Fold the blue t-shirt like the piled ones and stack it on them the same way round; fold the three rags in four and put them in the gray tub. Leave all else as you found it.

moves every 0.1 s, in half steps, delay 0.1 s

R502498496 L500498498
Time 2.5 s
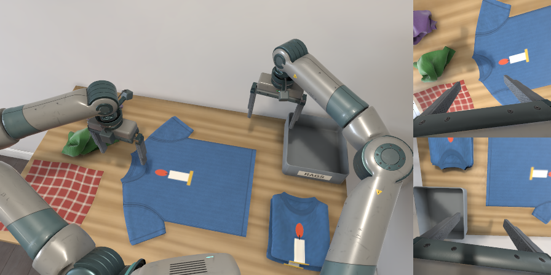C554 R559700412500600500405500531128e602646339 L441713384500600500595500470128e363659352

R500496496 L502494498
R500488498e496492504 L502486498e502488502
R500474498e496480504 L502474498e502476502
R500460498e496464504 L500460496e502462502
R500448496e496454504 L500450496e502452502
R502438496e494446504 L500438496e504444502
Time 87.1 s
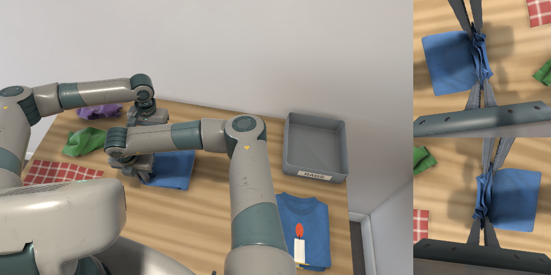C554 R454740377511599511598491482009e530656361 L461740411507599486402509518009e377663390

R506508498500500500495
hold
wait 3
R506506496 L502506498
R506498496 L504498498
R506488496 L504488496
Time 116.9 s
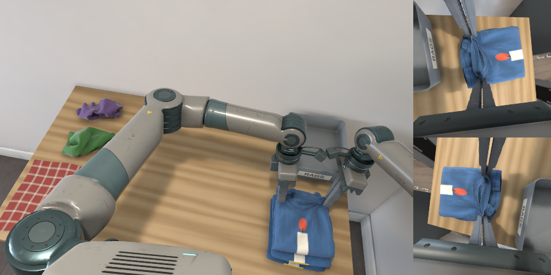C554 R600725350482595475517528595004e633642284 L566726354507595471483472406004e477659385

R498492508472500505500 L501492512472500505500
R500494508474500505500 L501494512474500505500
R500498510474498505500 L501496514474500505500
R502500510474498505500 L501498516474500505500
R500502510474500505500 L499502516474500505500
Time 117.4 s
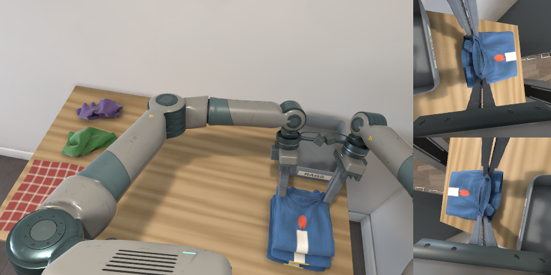C554 R601724352479588457516547587004e623644297 L566724357503588452484454413004e478662384

R500504510474500503500 L499504514474500505500
R500506510476500503500 L501506512476500505500
R498504506482500501500 L502504508484500503500
hold
hold
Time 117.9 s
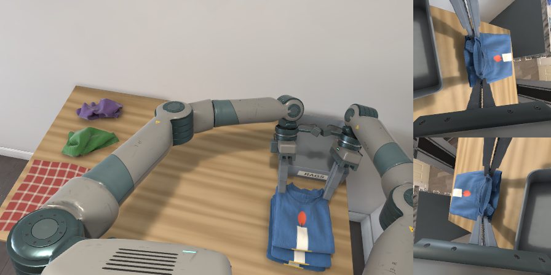C554 R601725355477579443515561578004e609650310 L567726360501579438485439422004e483666380

hold
hold
hold
L496498500498498500500
hold
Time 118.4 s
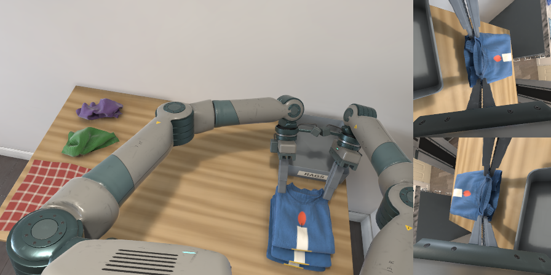C554 R601725355477578442515562577004e608650311 L567726360501579438485439422004e484666380

R498498496
L498498498
hold
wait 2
R498508496504500500500 L498508500504502500500
R498516498510500498500 L498514500510502498500e504494500
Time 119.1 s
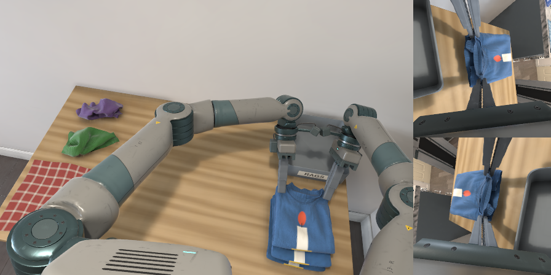C554 R601725355477578442515562577004e608650311 L567726360501578438486438423004e483666380

R498520496514500499500 L498518498514500499500
R496518496514500497500 L498514498514500497500
R496510494510500498500 L498510496
R496506492 L498506494506500498500
R496502490 L496504490
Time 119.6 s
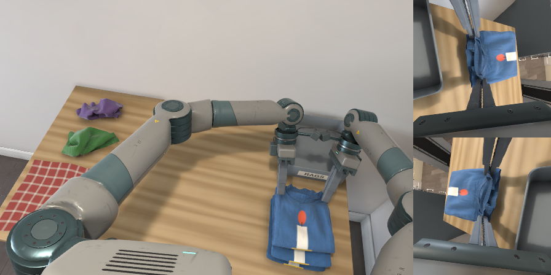C554 R601728354478583448515555582004e613650307 L567729360502583444485445418004e482665381

R495502488 L495504488
R495502484 L495504484
R495502482 L495504482
R495502478 L495502478
R495502478 L493502478
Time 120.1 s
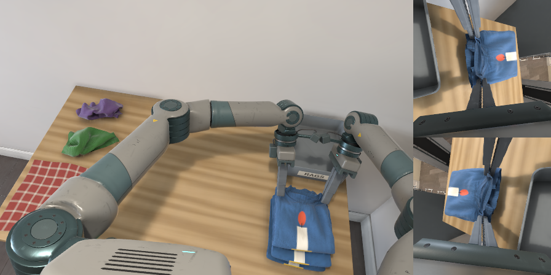C554 R600729353478583449515554583004e616649304 L566729359502584445485446417004e481665382

L495504482
R497502488
hold
hold
hold
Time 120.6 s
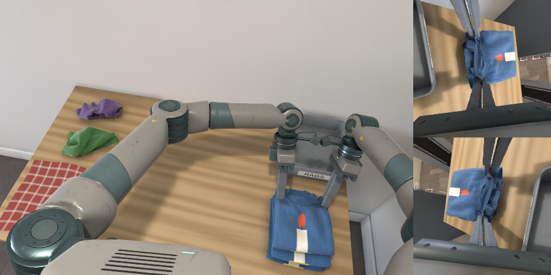C554 R600729350478583449515554583004e618649302 L566729356502584445485446417004e480666382

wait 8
R500494500 L498496498
R500488504500500498510 L500488504500500500510
R502484508508500498506 L502486508506500498506
R501486512516500497516 L501486514514500497506
R501488512520500495500 L501488514520500495500
R501492512524500495500 L501490514524500495506
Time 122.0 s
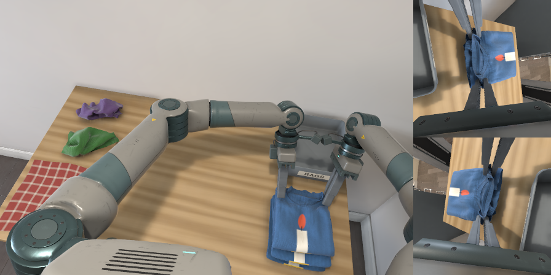C554 R601727352478585452516551584012e619648301 L566727358503585447484448416014e480664382

R501494514528500493500e532478465 L501494514530500493500
R501496516534500494500 L501498516534500494500e493468512
R501496516538500492500 L501498516538500492500
R501496514540500492500 L501496516540500492500
R501498514542500492500 L501498512540500492500
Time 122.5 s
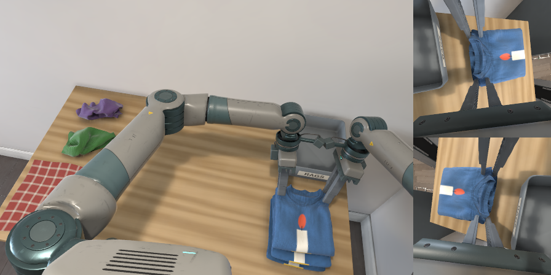C554 R601726355483594471517532593020e627643292 L567726361506594467483469407020e477658385

R501498512540500492500 L501498512540500492500
R500502508532500495500 L502502508532500493500
R498504506524500497500 L500506506522500495500
R498510502516500499500 L498512504514500497500
R496510502512500499504 L498512502512500497504
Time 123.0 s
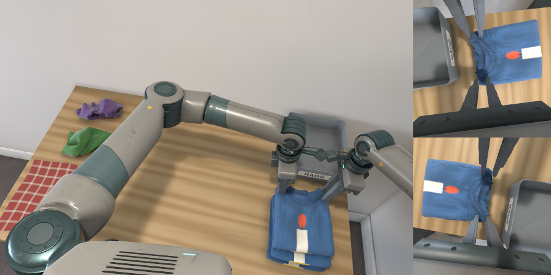C554 R602726357487599497518506598020e635641280 L568727363511599492482494402020e477653386

R498502500 L496502500
R496492498504500498503 L496490498
R498476496 L496476498
R498462496 L498462498500500500504
R498448496 L498446498
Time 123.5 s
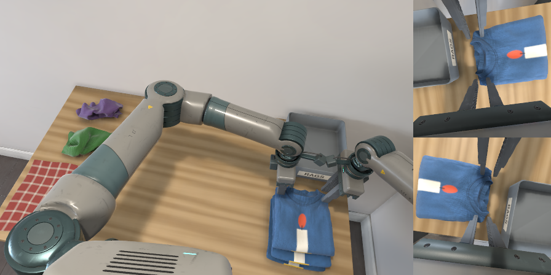C554 R602727358488599502518500598026e637642277 L567727364512599498482500402024e477653387

R496436496500500500504 L498434498e506456504
R496422496 L498422498e506450504
R496416498 L496418500
R498436498 L496436498
R496464498
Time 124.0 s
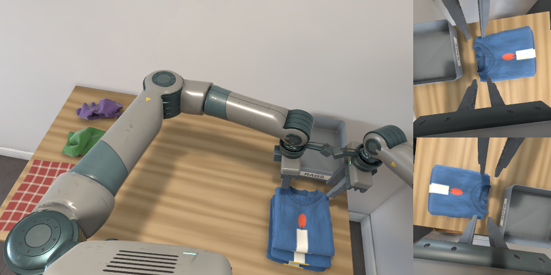C554 R602713357488599503518499598030e638635276 L568714364512599498482500402028e477644388

hold
hold
L498498500
hold
hold
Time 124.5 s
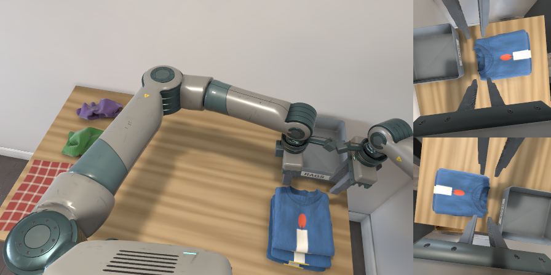C554 R601709357488599502518500598030e638633275 L568709363512599498482500402028e477642388

hold
B498505502
B496513507
B492523512
B489532516
B486541520
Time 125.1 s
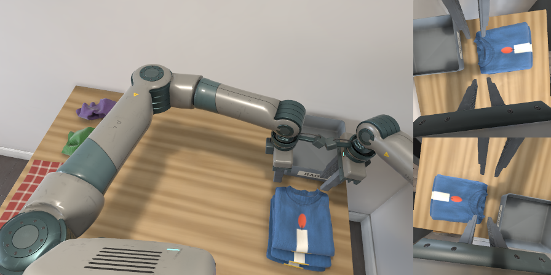C554 R592710361487599502516500599030e632633279 L558710367511599498484500401028e469642389

B483548524
B480553528
B478558530
B477562532
B477565533
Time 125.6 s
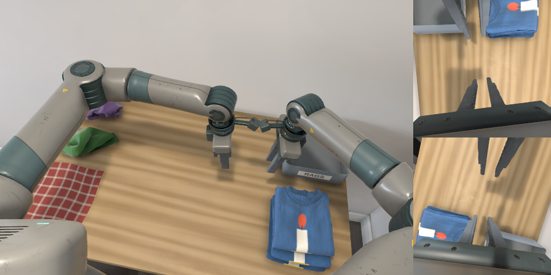C554 R551709376487599501506500600030e601633297 L517709378512599499494500400028e429642391

B476566534
B476566534
B476564533
B478561532
B479556529
